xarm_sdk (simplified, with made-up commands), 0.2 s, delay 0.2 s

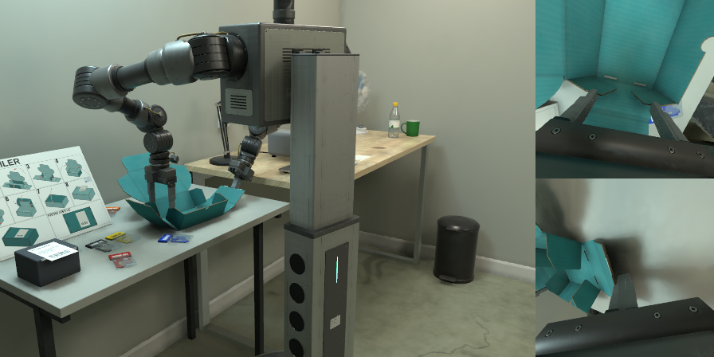R 461 -124 42, -9 55 -83, 13 -82 -56, 0. L 403 230 93, 1 0 -100, -99 -16 -1, 92. Base. Camera -986 1016 568, 71 -66 -25, -68 -74 0
right.set_servo_cartesian([461.0, -123.6, 42.1, -146.0, -0.1, 8.9])
right.set_gripper_position(0)
left.set_servo_cartesian([403.3, 229.8, 93.0, -179.7, -0.1, -80.9])
left.set_gripper_position(709)
base.move(0.0, 0.0, 0.0)

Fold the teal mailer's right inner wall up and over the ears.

right.set_servo_cartesian([461.7, -122.7, 41.9, -146.0, -0.1, 9.0])
right.set_gripper_position(3)
left.set_servo_cartesian([403.7, 229.6, 81.8, -180.0, -0.4, -80.9])
left.set_gripper_position(400)
